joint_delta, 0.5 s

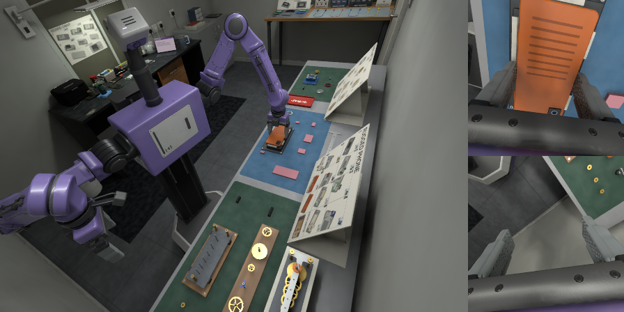R joints 157 84 55 116 44 155 -107, 370 -390 292, 0 0 -100, 97 -25 0, 94. L joints 165 28 -30 129 -28 -31 -74, 332 429 46, 0 0 -100, 97 23 0, 77. Torso joints 712. Base. Camera 822 -306 801, -54 45 -71, 74 66 -14

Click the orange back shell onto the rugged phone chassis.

R500501500501499501499500 L502505497500499501497515
